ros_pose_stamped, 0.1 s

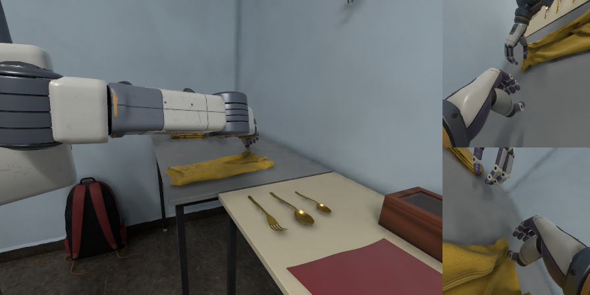R 814 -14 832, 46 16 -87, 64 62 45, 37, tips 15 21 124, 21 73 125, 4 73 125, -13 74 122, -28 76 109. L 778 182 868, 19 -16 -97, -31 93 -21, 29, tips 15 -25 124, 21 -69 126, 4 -69 125, -13 -69 121, -27 -71 109. Camera 42 -628 1142, 66 68 -31, 72 -70 0
right_pose: {position: {x: 0.8140, y: -0.0137, z: 0.8320}, orientation: {x: 0.402, y: 0.880, z: 0.172, w: 0.184}}
right_gripper: {position: 0.0370}
right_thumb: {thumb_x: 0.0154, thumb_y: 0.0208, thumb_z: 0.1239}
right_index: {index_x: 0.0208, index_y: 0.0726, index_z: 0.1250}
right_middle: {middle_x: 0.0042, middle_y: 0.0729, middle_z: 0.1252}
right_ring: {ring_x: -0.0129, ring_y: 0.0738, ring_z: 0.1219}
right_little: {little_x: -0.0280, little_y: 0.0757, little_z: 0.1087}
left_pose: {position: {x: 0.7778, y: 0.1816, z: 0.8679}, orientation: {x: -0.167, y: 0.978, z: -0.094, w: 0.082}}
left_gripper: {position: 0.0294}
left_thumb: {thumb_x: 0.0148, thumb_y: -0.0245, thumb_z: 0.1243}
left_index: {index_x: 0.0208, index_y: -0.0688, index_z: 0.1255}
left_middle: {middle_x: 0.0038, middle_y: -0.0691, middle_z: 0.1253}
left_ring: {ring_x: -0.0126, ring_y: -0.0693, ring_z: 0.1212}
left_little: {little_x: -0.0270, little_y: -0.0710, little_z: 0.1088}

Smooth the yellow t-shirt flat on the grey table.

right_pose: {position: {x: 0.8135, y: -0.0089, z: 0.8259}, orientation: {x: 0.405, y: 0.881, z: 0.162, w: 0.183}}
right_gripper: {position: 0.0369}
right_thumb: {thumb_x: 0.0155, thumb_y: 0.0205, thumb_z: 0.1240}
right_index: {index_x: 0.0214, index_y: 0.0721, index_z: 0.1248}
right_middle: {middle_x: 0.0042, middle_y: 0.0733, middle_z: 0.1247}
right_ring: {ring_x: -0.0129, ring_y: 0.0739, ring_z: 0.1219}
right_little: {little_x: -0.0279, little_y: 0.0758, little_z: 0.1087}
left_pose: {position: {x: 0.7780, y: 0.1816, z: 0.8683}, orientation: {x: -0.167, y: 0.978, z: -0.094, w: 0.083}}
left_gripper: {position: 0.0293}
left_thumb: {thumb_x: 0.0148, thumb_y: -0.0246, thumb_z: 0.1243}
left_index: {index_x: 0.0206, index_y: -0.0689, index_z: 0.1255}
left_middle: {middle_x: 0.0038, middle_y: -0.0699, middle_z: 0.1252}
left_little: {little_x: -0.0271, little_y: -0.0711, little_z: 0.1088}
